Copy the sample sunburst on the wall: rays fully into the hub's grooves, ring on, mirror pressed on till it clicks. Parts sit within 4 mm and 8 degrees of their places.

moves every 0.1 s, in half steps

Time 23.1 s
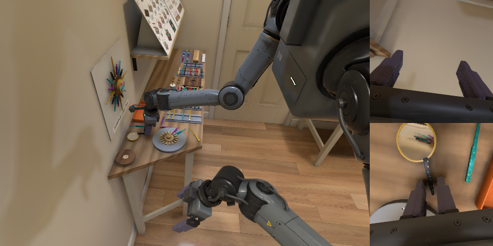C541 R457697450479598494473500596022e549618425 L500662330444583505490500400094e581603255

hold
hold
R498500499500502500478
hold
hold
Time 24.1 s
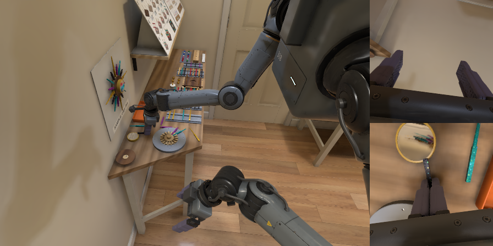C541 R457697450479598494474500597006e549618425 L500662330444583505490500400094e581603255

R528460500501498498500e539516500
R559470498501498494500e562524505
R590488498502498489500
R605498492504498486500
R607500492505498484500
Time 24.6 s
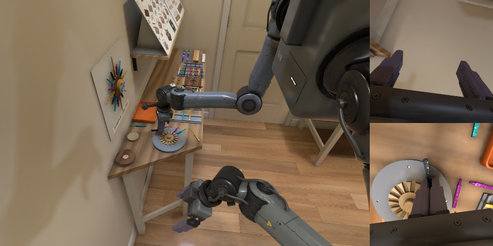C541 R478691449486599497473500596006e567624426 L500662330444583505490500400094e581603255

R607500492503498483500
R607500492503498483500
R600500492504498486500
R590500493503498488500
R570504495
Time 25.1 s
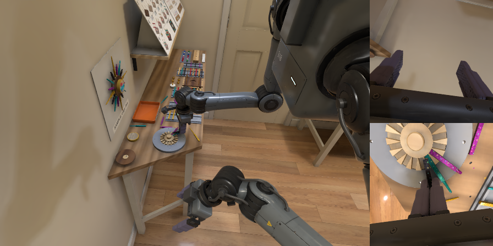C541 R503690447498600500471500596006e590626433 L500662330444583505490500400094e581603255

R546510497500500496500
R516510496
R497508498
R492504498
hold
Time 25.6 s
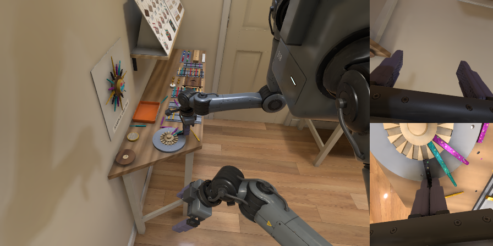C541 R507692446500600500471500596006e593626433 L500662330444583505490500400094e581603255

hold
hold
hold
R496502500
R489504498
R485506498
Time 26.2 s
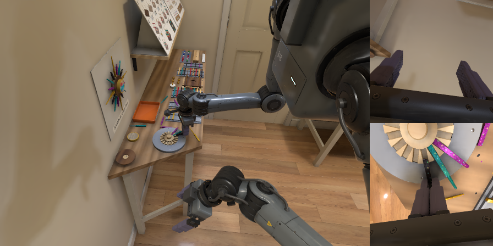C541 R506693446500600500471500596006e592626432 L500662330444583505490500400094e581603255

R486508496
R486510496
R489508496500500500510
R493508496500500500507
hold
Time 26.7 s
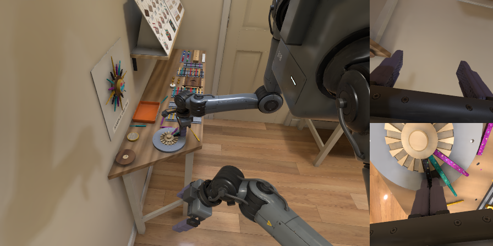C541 R503694446499600500471500596008e589626431 L500662330444583505490500400094e581603255

R499508497
R500500500
R499476506501494498500
R495458516501486498500
R488464539501470498500
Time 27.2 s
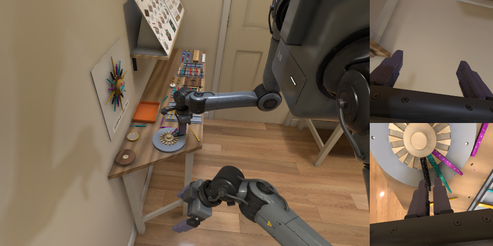C541 R502689448500600500463500593013e589626435 L500662330444583505490500400094e581603255

R481482559502452497500
R480492569503438495503
R479494571503430495500
R478496573505428496500
R478496573505428496500
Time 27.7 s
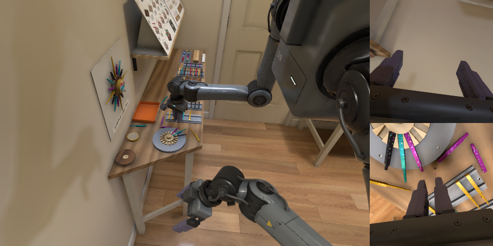C541 R496687468503600505415500553016e582626442 L500662330444583505490500400094e581603255

R478496573504432498500
R478496573505438499500
R481496563505452499500
R485496549503468499500
R491498527500484500500
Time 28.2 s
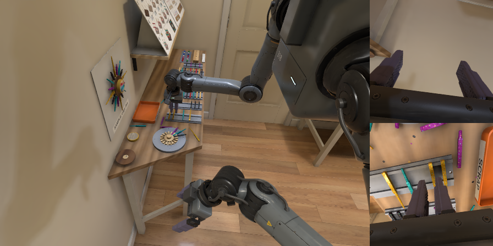C541 R491686484501600510400500510016e575625448 L500662330444583505490500400094e581603255

hold
hold
hold
hold
R500518519482500510497
R502536532465500519500
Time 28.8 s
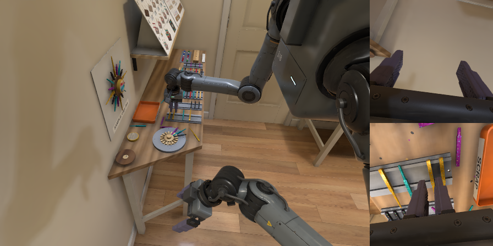C541 R491686485500600508400499509016e573625444 L500662330444583505490500400094e581603255

R502538515473498514500
R499530502489498507500
R500522500
R500512500500502500487
R499504502
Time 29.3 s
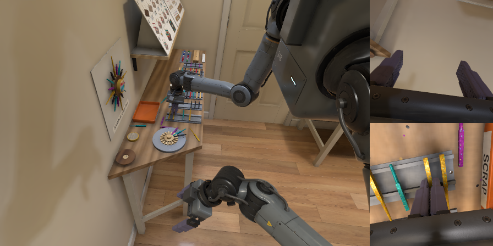C541 R491695488491599491401492509007e566624439 L500662330444583505490500400094e581603255

hold
hold
R498500499500498500500
R495486492500494500500
R490472482500488500500
R479478464501474498500
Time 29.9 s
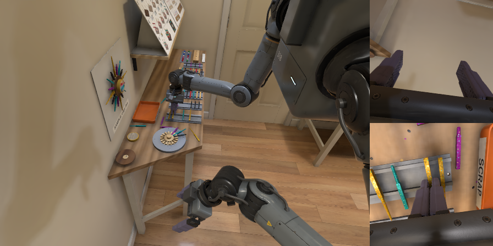C541 R490692487491599490400492505006e566624438 L500662330444583505490500400094e581603255

R469492447499456497500
R461498437499444497500
R462500435500436496500
R464500439502432497500
R465498442501432498500
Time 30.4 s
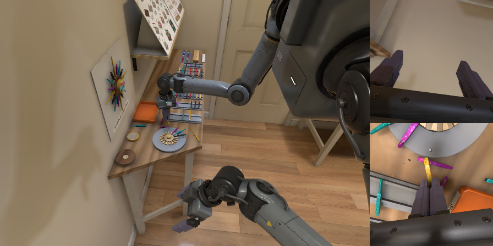C541 R480691470501599490412496452006e561623440 L500662330444583505490500400094e581603255

R466498445499432497500
R464498444501432498500
R463500441503432499500e460484516
R463500441504432498500e456482516
R462498442501438498500e454480507
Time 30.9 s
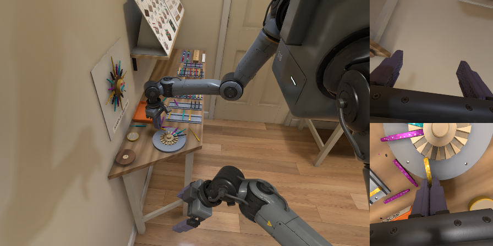C541 R470691454508600496460499408006e552619444 L500662330444583505490500400094e581603255

R460498441501448498500e455480501
R468504453501464498500e463482499
R478508466500478500500e475486499
R497508482
R509508493
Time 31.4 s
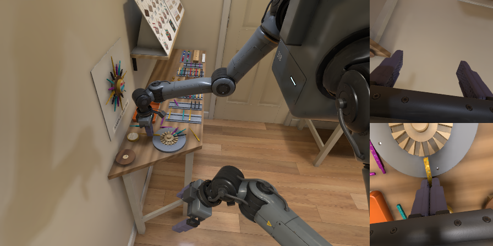C541 R463691443510599499490500400006e543615444 L499662330444583505490500400094e581603255

hold
hold
hold
hold
hold
R505502499
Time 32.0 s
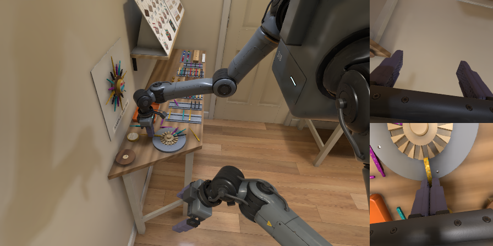C541 R464692443510599499490500401006e544615443 L500662330444583505490500400094e581603255

R511506497
R515508498
R514508499
R513508501
R512508500500500500510
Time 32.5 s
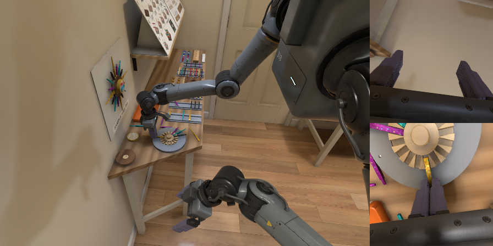C541 R468694442510599499490500401006e548617443 L500662330444583505490500400094e581603255

R507504500500500500507
hold
hold
hold
hold
